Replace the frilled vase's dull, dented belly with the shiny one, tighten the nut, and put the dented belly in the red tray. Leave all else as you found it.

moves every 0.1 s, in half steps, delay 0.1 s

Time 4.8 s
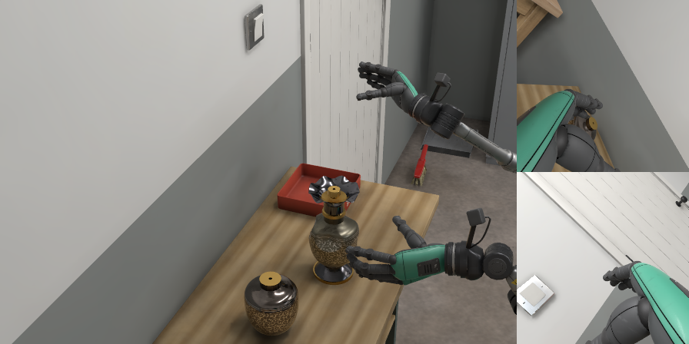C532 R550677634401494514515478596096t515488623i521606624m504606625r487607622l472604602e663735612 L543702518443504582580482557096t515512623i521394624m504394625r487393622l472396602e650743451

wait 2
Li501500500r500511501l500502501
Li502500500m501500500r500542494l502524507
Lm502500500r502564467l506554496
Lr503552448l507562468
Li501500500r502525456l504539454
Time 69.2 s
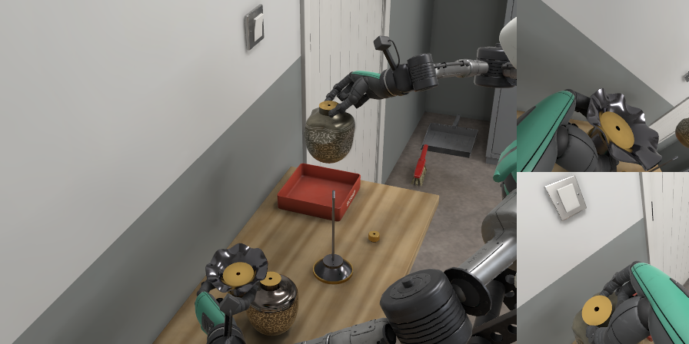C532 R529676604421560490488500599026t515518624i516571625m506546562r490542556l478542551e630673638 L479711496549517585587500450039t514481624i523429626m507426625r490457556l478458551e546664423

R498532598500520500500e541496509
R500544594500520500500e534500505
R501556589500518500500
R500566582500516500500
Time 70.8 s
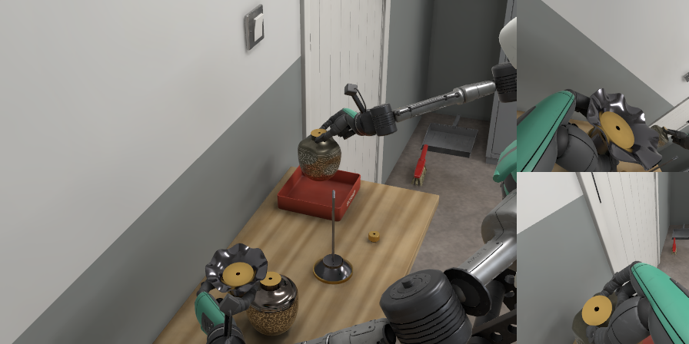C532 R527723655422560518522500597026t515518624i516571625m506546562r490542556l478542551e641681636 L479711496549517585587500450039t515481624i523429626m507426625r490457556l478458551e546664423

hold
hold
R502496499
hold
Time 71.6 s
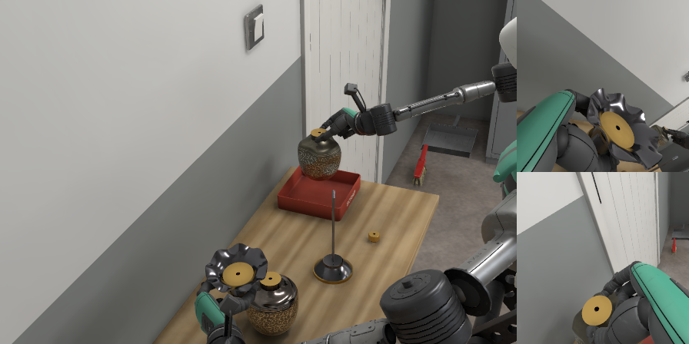C532 R527722655422560518522500597026t515518624i516571625m506546562r490542556l478542551e641681636 L479711496549517585587500450039t515481624i523429626m507426625r490457556l478458551e546664423

R502552499
R501554502498500501500
R502552499
R502540499e492510493
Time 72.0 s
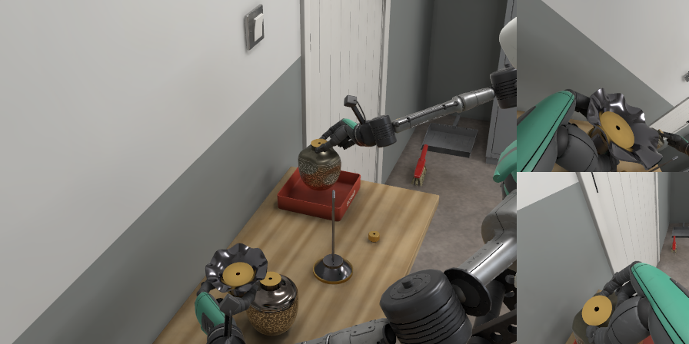C532 R527732655422560517522501598026t515518624i516571625m506546562r490542556l478542551e640685634 L479711496549517585587500450039t515481624i523429626m507426625r490457556l478458551e546664423

R502530499
R500518500
R503510500499500498500
hold
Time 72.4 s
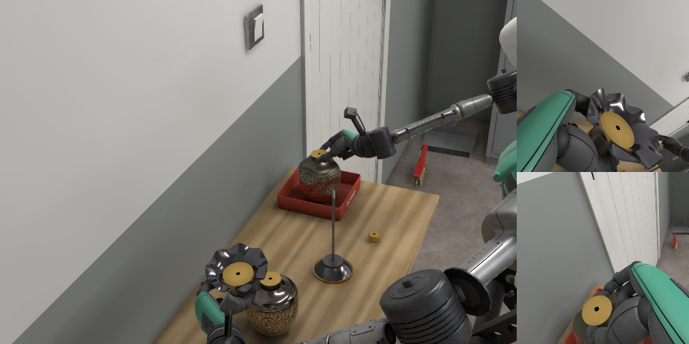C532 R527739655422560517522501598026t515518624i516571625m506546562r490542556l478542551e639687633 L479711496549517585587500450039t515481624i523429626m507426625r490457556l478458551e546663423

hold
hold
R500498500
hold
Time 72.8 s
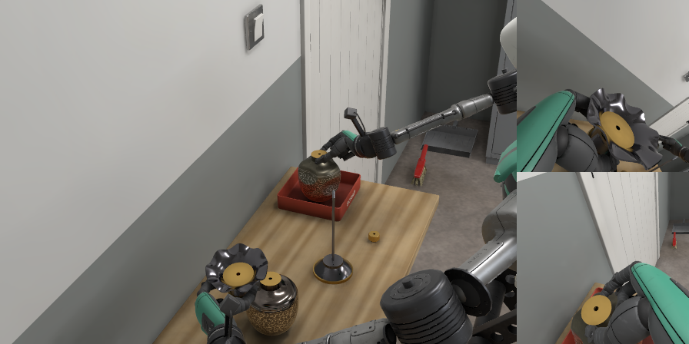C532 R527739655422560517522501598026t516518624i516571625m506546562r490542556l478542551e639687633 L479711495549517585587500450039t515481624i523429626m507426625r490457556l478458551e546663423

hold
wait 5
Rt501522496i502480495r500501500
R501500502500496500500t501511498i501490498
R501502502500490500500t500499500i501500500r500499500
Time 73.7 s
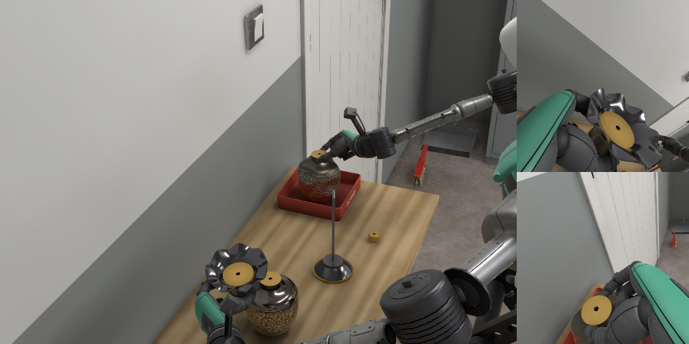C532 R527739655422561517522501598026t516518624i516571625m506546562r490543556l478542551e639687633 L479711495549517585587500450039t515481624i523429626m507426625r490457556l478458551e546663423

R501502502500488500500i500501500r500499500
R501500502500488500500t499499500i500502500
R500498503500488500500t500499500i500502500
R502492503500486500500t499497500i500503500
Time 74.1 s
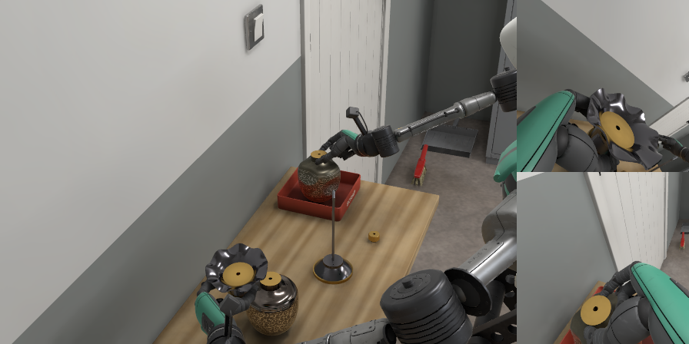C532 R527739655421561511515501599029t517515624i516572625m506546562r490542556l478542551e641686634 L479711495549517585587500450039t515481624i523429626m507426625r490457556l478458551e546663423

R508476501t499492500i500510500m500499505r500498502l500500503
R518456497501496502500t499486499i500515500m500498507r500499506l500499503
R523430481501496502500t499484499i500518500m500498507r500500505l501498506
R527414463500494500500t499491500m500499507r500500504l500499503
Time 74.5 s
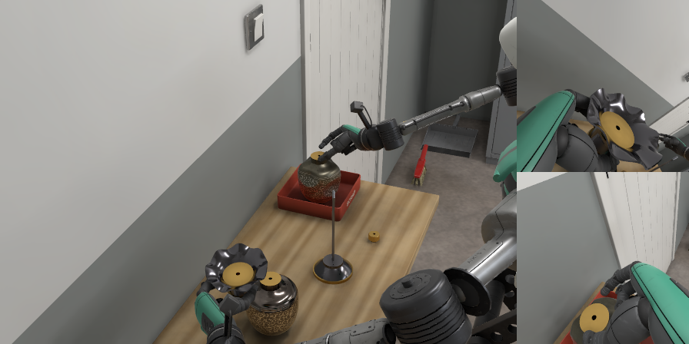C532 R529735655421561506508501600041t516508624i516582625m506544566r490541558l478541553e645682636 L479711496549517585587500450039t515481624i523429626m507426625r490457556l478458551e546663423

R522414435498490501500i499506500m500500505e528460514
R511424410498486501500r500500502l500500502e514472509
R503438392500484500500t500501500r500500502e501488504
R496444386501482502500m500500501e488500501
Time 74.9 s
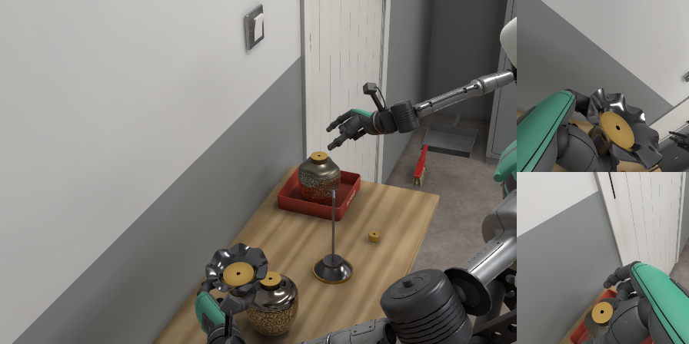C532 R533718643420560501502501600055t515498624i515594625m506543573r490541562l478540556e651675639 L479711495549517585587500450039t515481624i523429626m507426625r490457556l478458551e546663423

R495448385500482503500r500500502l500500502e482506499
R496450386500482503500e473510497
R495450385498482501500r500500502
R491456383500482500500l501499501
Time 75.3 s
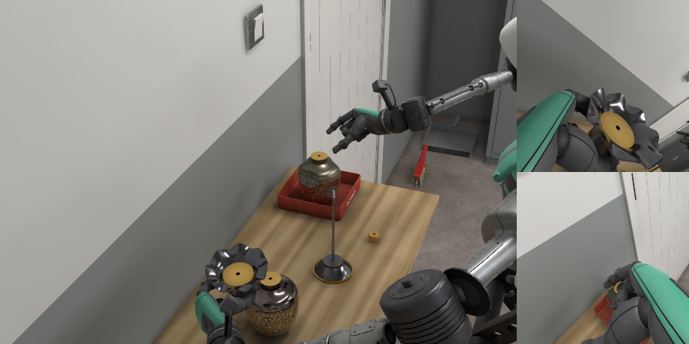C532 R533707619420559492490501600055t515499624i515594626m506543574r490541565l478540559e648676639 L479711495549517585587500450039t515481624i523429626m507426625r490457556l478458551e546663423

R484460383501482502500
R481466383501482502500e429528478
R475474382498482501500e422528471
R470480381498482501500e416528463
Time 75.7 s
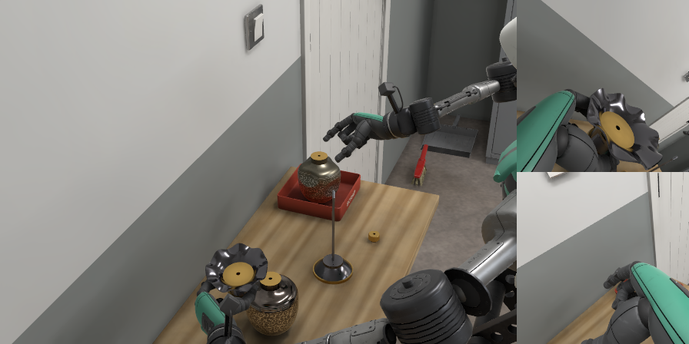C532 R530699595421559482478500598055t515499624i515594626m506543574r490541566l479539560e636682635 L479711495549517585587500450039t515481624i523429626m507426625r490457556l478458551e546663423

R464492383498482501500e413532452
R458502385501484502500e415530445
R453518388501484502500e421528439
R449532393498486501500e431526436
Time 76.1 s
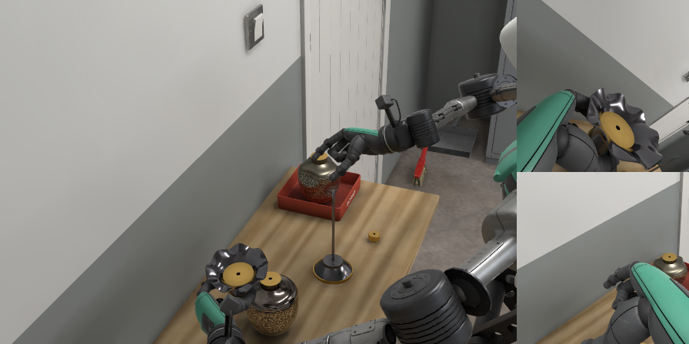C532 R523697570423558472466500594055t515499624i515594626m506543574r490541566l479539560e618688626 L479711495549517585587500450039t515481624i523429626m507426625r490457556l478458551e546664423

R448554405498488501500e446528436
R446568416498490501500e456528436
R447584427500492500500e465528439
R450594438500494500500e474528440
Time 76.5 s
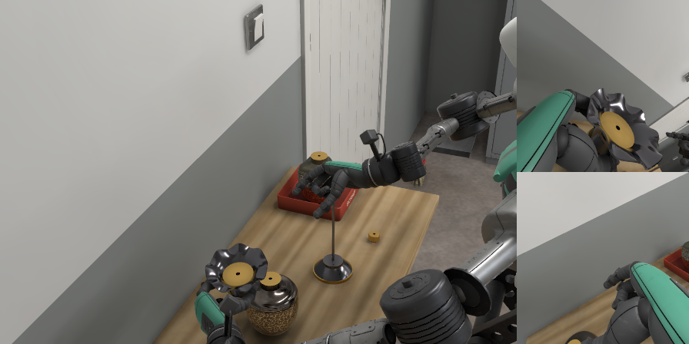C532 R512707550426558466458500591055t515499624i515594626m506543574r490541566l479539560e605693612 L479711495549517585587500450039t515481624i523429626m507426625r490457556l478458551e546663423

R457598452500496500500e484526447
R468594466498496501500e493524456
R483578483e502520472
R494556495
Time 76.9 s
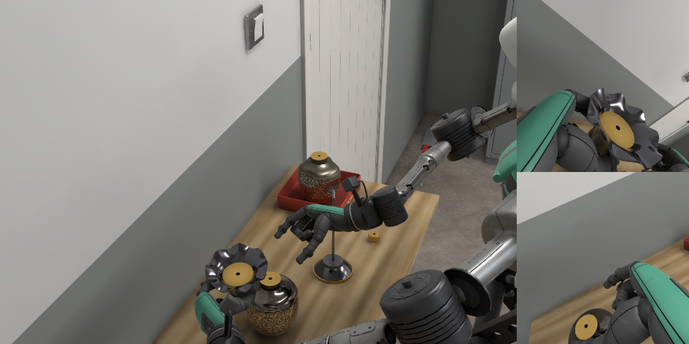C532 R503726538427558463455500589055t515499624i515594626m506543574r490541566l479539560e601698601 L479711495549517585587500450039t515481624i523429626m507426625r490457556l478458551e546663423

R500530503
hold
hold
hold
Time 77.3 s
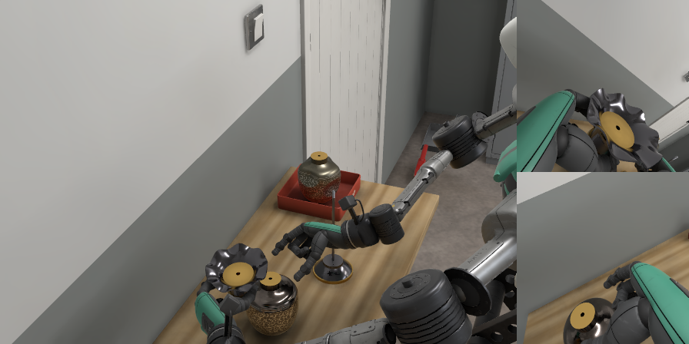C532 R502733538427557462454500589055t515499624i515594626m506543574r490541566l479539560e601701598 L479711495549517585587500450039t515481624i523429626m507426625r490457556l478458551e546663423

hold
R500500500
R492506496t500506500i500495500
R480516490t500511500i500490500
R469524485t500505500i500497500
R464528484t501511500i501490500m500500498r500500498l500500498
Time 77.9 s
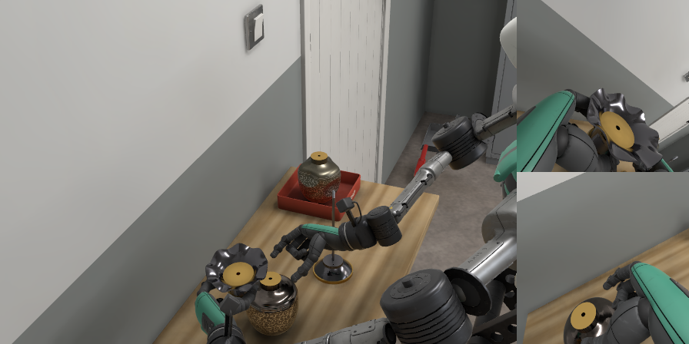C532 R500735537427557462454500589047t515504624i515589626m506543574r490541566l479539560e601701597 L479711496549517585587500450039t515481624i523429626m507426625r490457556l478458551e546663423

R468524484t500503500i500498500m500501500r500499500l500500499
R479516488t500505500i500496500m500500499
R488508494t500513499i501488499m500500498r500500498l500500499
Rt500499500i500500499m500500501r499500500l500500501
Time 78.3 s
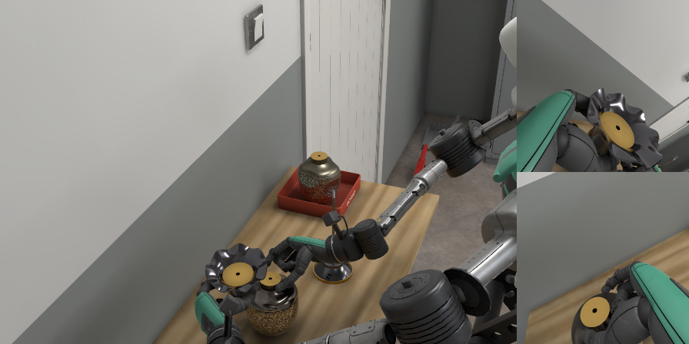C532 R494739534427557462454500589038t515511624i515583626m506544574r490540566l479539559e598701590 L479711495549517585587500450039t515481624i523429626m507426625r490457556l478458551e546663423

R500500500i500502500
Rm500500502r500500502
Rt500496500
Rt500499500i500501500
